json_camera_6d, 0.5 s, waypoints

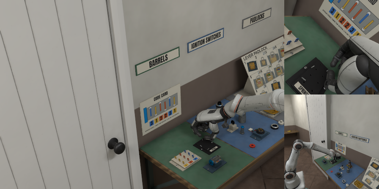R 308 220 1847, -5 82 57, -84 -35 42, 1, tips 24 50 155, 26 84 157, 9 62 106, -14 57 94, -30 56 84. Base. Camera 1144, -8 -87 -49
{"arm": {"position": [0.308, 0.220, 1.847], "rotation": [-0.544, 0.459, -0.703, -0.837, -0.351, 0.419], "gripper": 0.001, "thumb": [0.024, 0.050, 0.155], "index": [0.026, 0.084, 0.157], "middle": [0.009, 0.062, 0.106], "ring": [-0.014, 0.057, 0.094], "little": [-0.030, 0.056, 0.084]}, "base": [0.000, 0.000, 0.000]}

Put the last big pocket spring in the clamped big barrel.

{"arm": {"position": [0.305, 0.230, 1.847], "rotation": [-0.544, 0.459, -0.703, -0.837, -0.352, 0.419], "gripper": 0.001, "thumb": [0.024, 0.050, 0.155], "index": [0.025, 0.083, 0.157], "middle": [0.009, 0.062, 0.106], "ring": [-0.014, 0.057, 0.094], "little": [-0.030, 0.056, 0.084]}, "base": [0.000, 0.000, 0.000]}
